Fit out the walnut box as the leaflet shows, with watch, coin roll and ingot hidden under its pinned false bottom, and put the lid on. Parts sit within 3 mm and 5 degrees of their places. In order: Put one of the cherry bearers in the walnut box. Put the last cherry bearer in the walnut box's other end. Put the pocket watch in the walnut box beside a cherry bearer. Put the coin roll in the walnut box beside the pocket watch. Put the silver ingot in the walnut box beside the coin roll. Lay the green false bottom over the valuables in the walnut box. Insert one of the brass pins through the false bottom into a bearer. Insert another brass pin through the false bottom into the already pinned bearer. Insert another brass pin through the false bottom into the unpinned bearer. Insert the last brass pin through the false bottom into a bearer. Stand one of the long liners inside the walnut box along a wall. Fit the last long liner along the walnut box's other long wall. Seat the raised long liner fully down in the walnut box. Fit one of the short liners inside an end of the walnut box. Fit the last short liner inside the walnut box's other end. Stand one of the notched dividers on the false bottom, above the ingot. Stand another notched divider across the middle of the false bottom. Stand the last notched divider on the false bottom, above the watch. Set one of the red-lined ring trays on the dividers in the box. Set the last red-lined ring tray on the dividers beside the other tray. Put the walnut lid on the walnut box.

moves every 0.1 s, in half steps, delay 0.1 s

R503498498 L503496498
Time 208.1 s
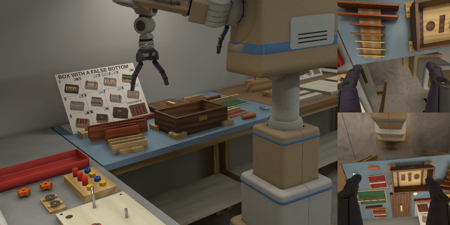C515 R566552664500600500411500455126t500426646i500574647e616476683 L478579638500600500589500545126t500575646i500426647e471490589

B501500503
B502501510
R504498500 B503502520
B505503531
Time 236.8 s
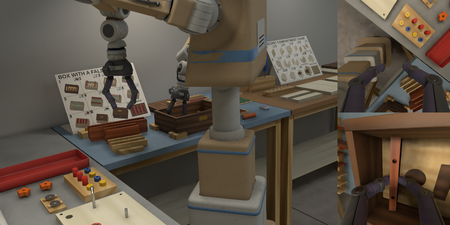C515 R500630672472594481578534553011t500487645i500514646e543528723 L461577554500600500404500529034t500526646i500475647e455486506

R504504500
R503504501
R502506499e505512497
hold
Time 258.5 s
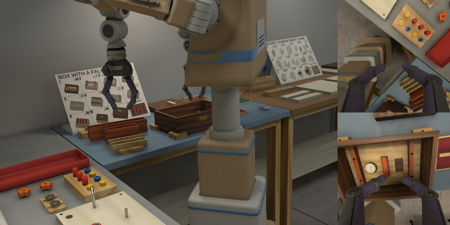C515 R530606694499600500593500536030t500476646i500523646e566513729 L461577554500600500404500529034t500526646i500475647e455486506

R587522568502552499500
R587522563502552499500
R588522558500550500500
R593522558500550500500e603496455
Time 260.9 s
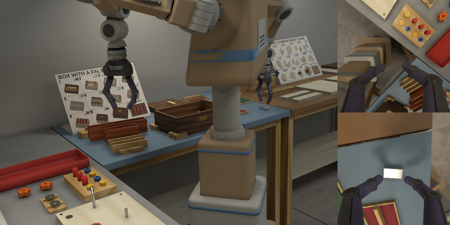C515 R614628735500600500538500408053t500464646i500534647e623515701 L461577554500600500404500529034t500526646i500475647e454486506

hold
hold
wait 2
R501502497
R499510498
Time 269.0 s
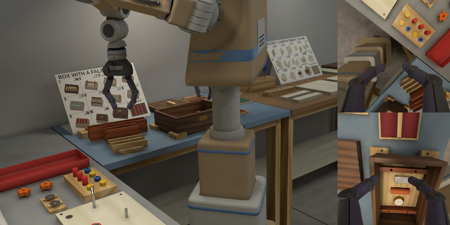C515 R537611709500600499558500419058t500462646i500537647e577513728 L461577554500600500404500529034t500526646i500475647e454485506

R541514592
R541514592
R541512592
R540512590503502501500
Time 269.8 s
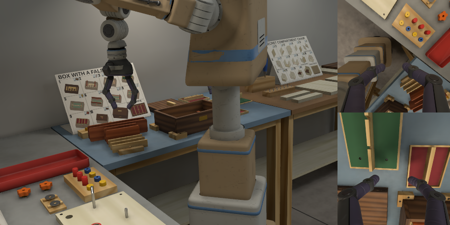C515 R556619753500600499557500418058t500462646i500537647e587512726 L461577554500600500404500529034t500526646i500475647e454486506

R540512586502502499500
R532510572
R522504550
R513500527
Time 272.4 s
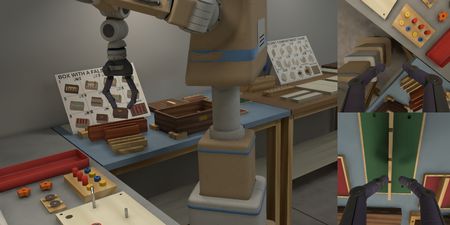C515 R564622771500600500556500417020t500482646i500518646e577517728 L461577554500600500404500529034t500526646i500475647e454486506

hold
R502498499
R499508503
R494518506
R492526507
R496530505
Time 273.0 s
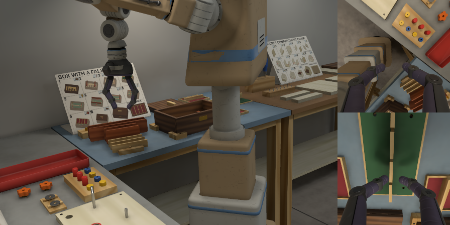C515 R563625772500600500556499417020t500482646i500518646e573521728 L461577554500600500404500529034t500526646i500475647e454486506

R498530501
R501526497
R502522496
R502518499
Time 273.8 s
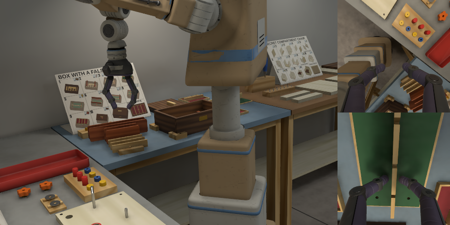C515 R562634773500600500556500417020t500482646i500518646e568528726 L461577554500600500404500529034t500526646i500475647e454486506

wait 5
Rt500505500i500496501
hold
Rt500505500i500495500
Rt500505500i500494500
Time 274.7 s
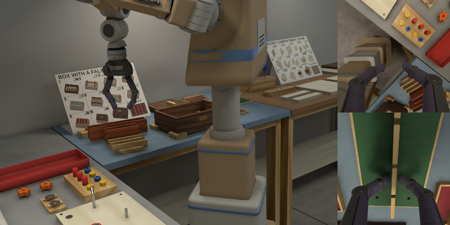C515 R562634773500600500556500417011t500487646i500514647e568528726 L461577554500600500404500529034t500526646i500475647e454486506

Rt500505500i500494500
Rt500505500i500494500
Rt500505498i500492497
Rt500516491i500476486
Rt500526484i500463474
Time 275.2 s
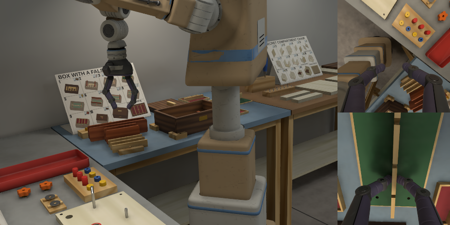C515 R562634773500600500556500417004t500490647i500510647e568528726 L461577554500600500404500529034t500526646i500475647e454486506

Rt500529481i500460470
R502488496i500460471
R501474495t500528482
R501450497
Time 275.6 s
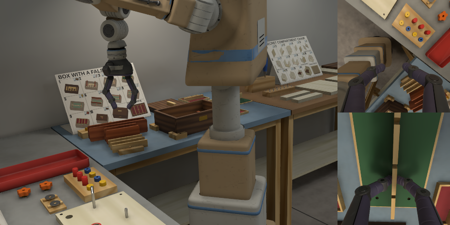C515 R562633773500600500556500417001t500492645i500509646e569526727 L461577554500600500404500529034t500526646i500475647e454486506

R501422497501502502500
R496408484
R488404463
R476424442
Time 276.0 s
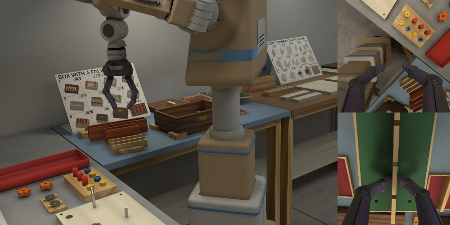C515 R562620772499600501555501417001t500492645i500509646e578516728 L461577555500600500404500529034t500526646i500475647e454486506

R465452423
R458476411
R454488404
R453492402
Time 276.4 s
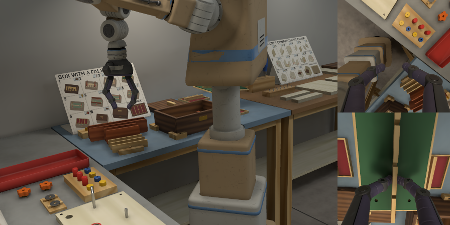C515 R553609754499600501556501417001t500492645i500509646e591511725 L461577554500600500404500529034t500526646i500475647e454486506

R456494403
R456494403497498499500
R455494401
R455494406
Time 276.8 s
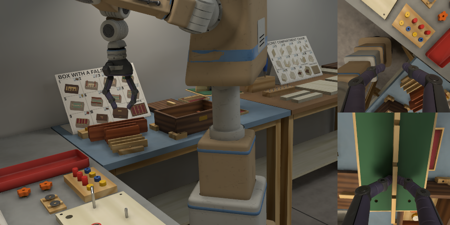C515 R544608736500600501556501417001t500492645i500509646e589511725 L461577554500600500404500529034t500526646i500475647e454486506

R454494404
R456494403
R456494403e420506513
R455494406e404500509
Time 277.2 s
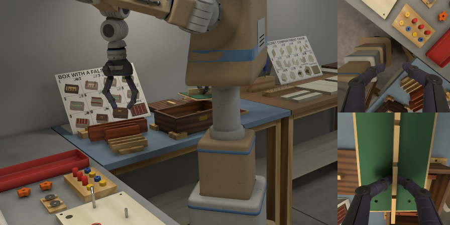C515 R533608713500600501556500417001t500492645i500509646e575513728 L461577554500600500404500529034t500526646i500475647e454485506

R454492404
R459492408
R459494408
R467502427
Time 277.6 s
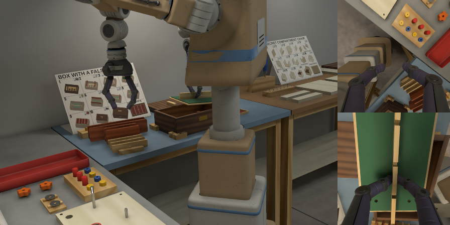C515 R524607695500600501556501417001t500492645i500509646e557514728 L461577554500600500404500529034t500526646i500475647e454485506

R482512457
R494514481
hold
hold
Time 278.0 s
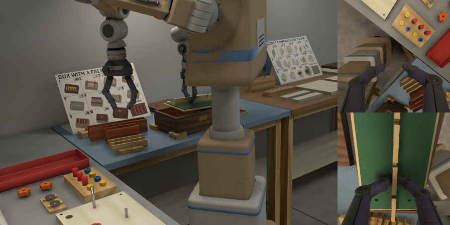C515 R519610684500600500556500417001t500492645i500509646e543517725 L461577554500600500404500529034t500526646i500475647e454485506

hold
hold
hold
hold
R503498501
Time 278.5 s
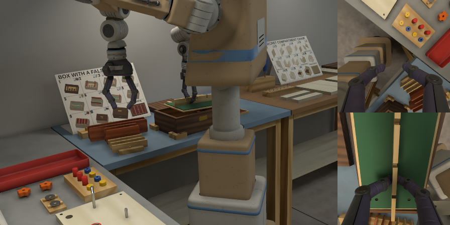C515 R519610684500600500556500417001t500492645i500509646e543517725 L461577554500600500404500529034t500526646i500475647e454485506

hold
hold
hold
R499502498501500497500
R499508498499500494500
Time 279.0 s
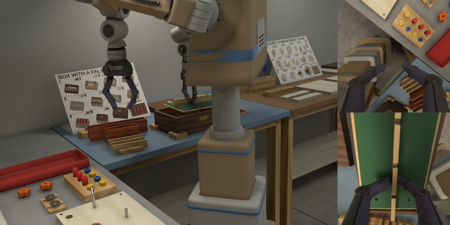C515 R519610685500600500556500417001t500492645i500509646e543517725 L461577554500600500404500529034t500526646i500475647e454485506

R500514500
R502520499
R502528499
R503538501t500525485i500458470
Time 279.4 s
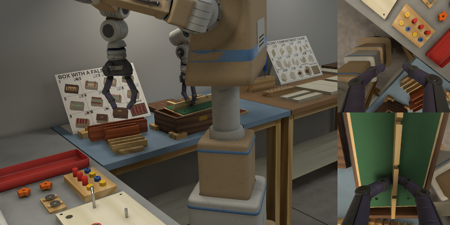C515 R518613685503600499556498417001t500493644i500510646e542519724 L461577554500600500404500529034t500526646i500475647e454485506

R504550502
R506560503
R500500504
Rt500525484i500458470
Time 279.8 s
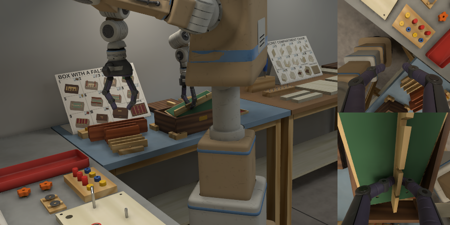C515 R518618685504600499556497417001t500494644i500512647e542521724 L461578554500600500404500529034t500526646i500475647e454486506

hold
hold
hold
R502486499498500501500
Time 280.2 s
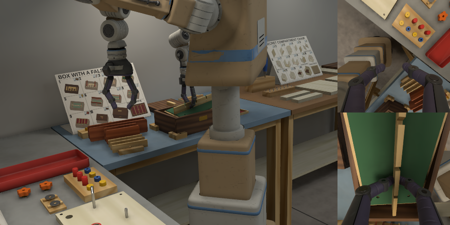C515 R518615685503600499556497417001t500494644i500512647e542520724 L461577554500600500404500529034t500526646i500475647e454485506

R502476499495500503500t500526483i500458471
R499470498491500505500
R494470494491500505500
R485482486491500505500
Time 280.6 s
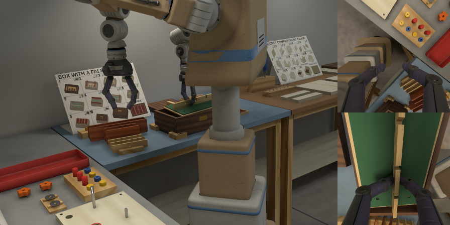C515 R517611685500600494556495417001t500494644i500512647e547517726 L461577554500600500404500529034t500526646i500475647e454485506

R476494482493500504500
R476500482495500503500
R481500483495500503500
R491498489
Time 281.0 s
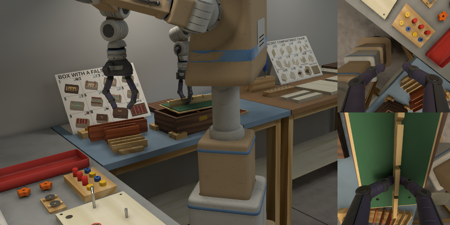C515 R512610681497599489556492418001t500495643i500512647e545518726 L461577554500600500404500529034t500526646i500475647e454485506

R500496496t500526482i500458472
hold
hold
R502496499499500498500
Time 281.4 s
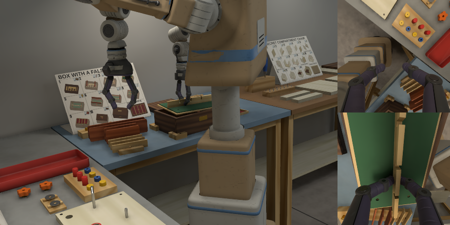C515 R512610681497599488556492418000t500496643i500512647e545518725 L461577554500600500404500529034t500526646i500475647e454485506

R500500500499500489500
R497504499497500483500
R497502499499500487500
R501502497
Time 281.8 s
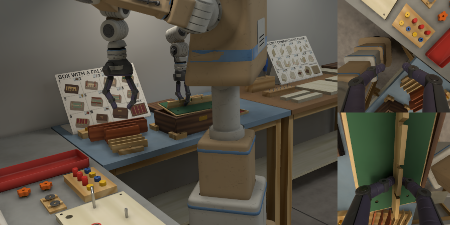C515 R511611681505599486556486418000t500496642i500513648e541518724 L461577554500600500404500529034t500526646i500475647e454485506

R503502498
R503504498
R502506499
R502506499
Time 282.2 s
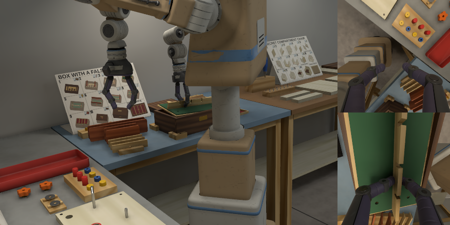C515 R511613681506599486555486418000t500496642i500513648e540519724 L461577554500600500404500529034t500526646i500475647e454485506

R502506499
R502506499
R502508499
R502508499
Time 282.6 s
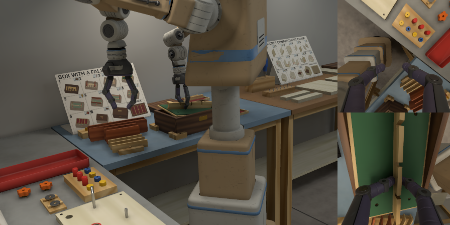C515 R511615681506599486555486418000t500496642i500513648e540520724 L461577554500600500404500529034t500526646i500475647e454485506

R501508497
R501508497
R503508498
R503508498
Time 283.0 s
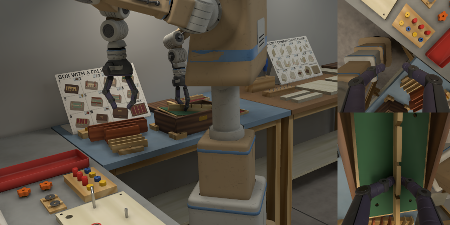C515 R511618681506599486555485418001t500496643i500513648e540522723 L461577554500600500404500529034t500526646i500475647e454485506

R502508499
R502496499
hold
hold
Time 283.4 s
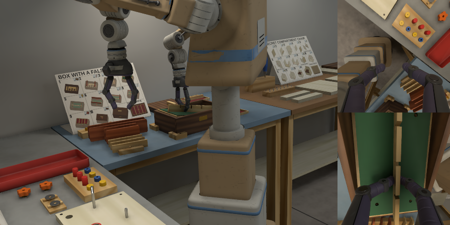C515 R511618681506599486556485418000t500495643i500512647e540522723 L461577554500600500404500529034t500526646i500475647e454485506

hold
hold
hold
R504496500
R505496501
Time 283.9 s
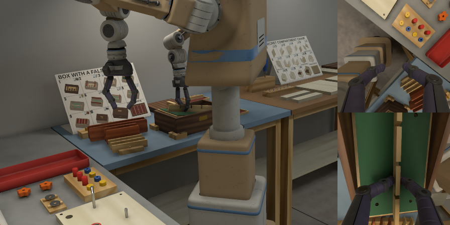C515 R511618681506599486555485418000t500495643i500512647e540522723 L461577554500600500404500529034t500526646i500475647e454485506

R506498503502498499500
R504502500502498496500
R501506497506500494500
R498508497506500494500
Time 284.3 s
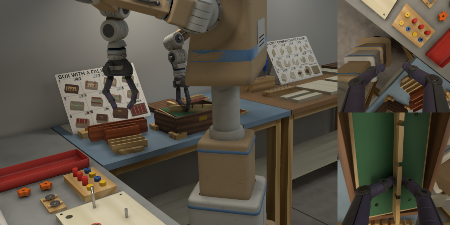C515 R512619681508599488556486418000t500496642i500513648e538522722 L461577554500600500404500529034t500526646i500475647e454485506

R498506497505500493500
R498506497505500493500
R500508496505500493500
R501508497507500492500
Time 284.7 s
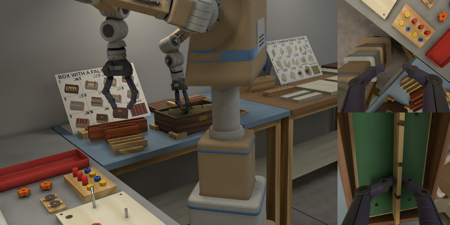C515 R511622681514599491555485418000t500496642i500513648e533524719 L461577554500600500404500529034t500526646i500475647e454485506

R499506498508500493500
R498506497506500494500
R501508497505500493500
R501506497505500493500
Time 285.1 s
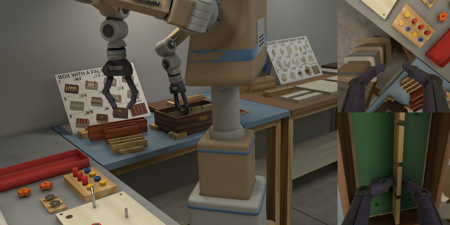C515 R511624681520598496554486417000t500496642i500513648e528526716 L461577554500600500404500529034t500526646i500475647e454485506

R501506497504500495500
R499504498504500495500
R501504497
hold
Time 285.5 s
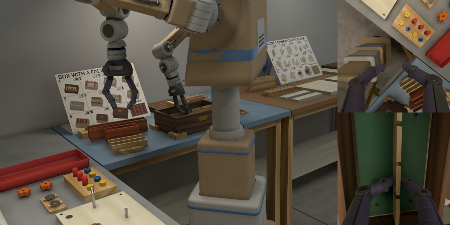C515 R511625681523597498553485417000t500496642i500513648e525527714 L461577554500600500404500529034t500526646i500475647e454485506

hold
R502496499t500526482i500458472
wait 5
R502498499t500514492i500476489
Rt500499500i500499500
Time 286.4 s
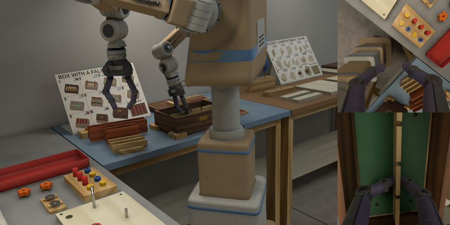C515 R511625681523597498553485417001t500496643i500513648e525527714 L461577554500600500404500529034t500526646i500475647e454485506

Rt500498500i500502500
Rt500497500i500504500
Rt500489501i500510499
Rt500481502i500513498
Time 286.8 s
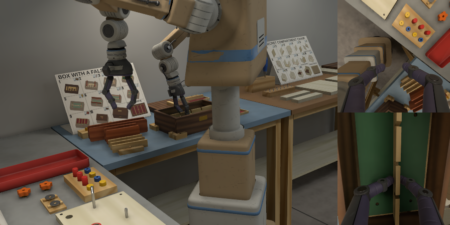C515 R511625681523597498553486417008t500492643i500516648e525527713 L461577554500600500404500529034t500526646i500475647e454485506

Rt500485502i500509499
Rt500487503i500503500
Rt500489503
Rt500489503i500499500
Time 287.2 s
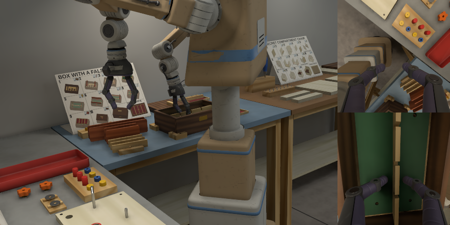C515 R511625680523597498553486417031t500478644i500526647e525527713 L461577554500600500404500529034t500526646i500475647e454485506

Rt500488503
Rt500488503
R501498502t500488503
R501490502t500488503
R503478501
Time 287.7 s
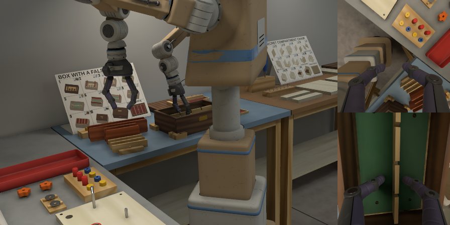C515 R511624681523597498554486417040t500468647i500525647e525526714 L461577554500600500404500529034t500526646i500475647e454485506

R504462500t500499501e497468506
R503442498t500507499e492444507
R501420497498498501500t500508499e492426507
R496406493499494503500e493416504
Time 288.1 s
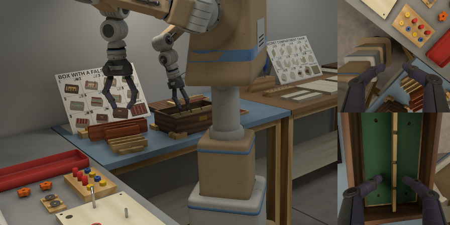C515 R511612681522598498554486417037t500472647i500525647e524515716 L461577554500600500404500529034t500526646i500475647e454485506

R491400484499488505500t500503499e494412497
R481404474496476509500e491414489
R471414461495462515500e488430484
R464420454495454519500e488442479
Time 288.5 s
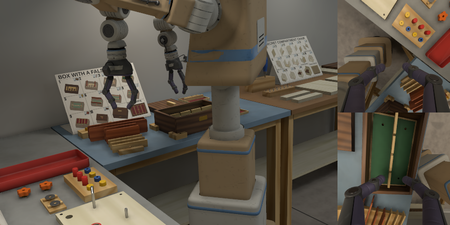C515 R507594677516599499565489425034t500474646i500525647e524501715 L461577554500600500404500529034t500526646i500475647e454485506

R462422453498452520500e486444476
R471438461500462516500e490442474
R480454472500474512500e495448475
R489474485499484507500e500474488
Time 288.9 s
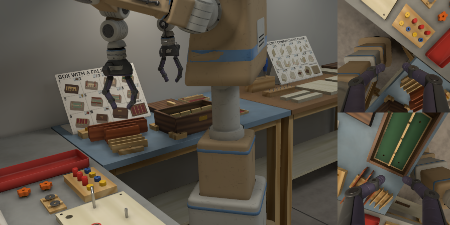C515 R499579667501600501587499451034t500475646i500525647e521485709 L461577554500600500404500529034t500526646i500475647e454485506

R497490495
hold
hold
hold
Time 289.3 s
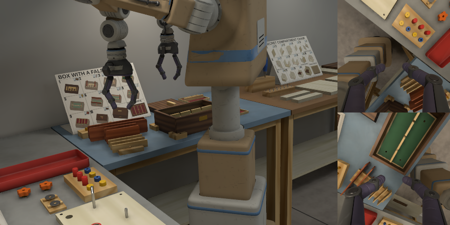C515 R498578667500600500589500454034t500475646i500525647e521484708 L461577554500600500404500529034t500526646i500475647e454485506

hold
hold
R504498500
hold
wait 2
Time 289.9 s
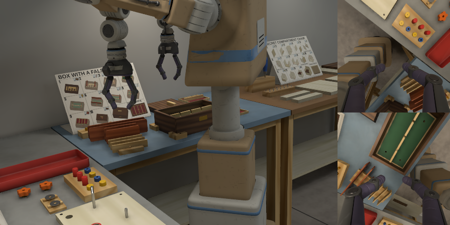C515 R498578667500600500589500454034t500475646i500525647e522484709 L461577554500600500404500529034t500526646i500475647e454485506

B500500498
B500499492
B499497484
B499496476
B499495468
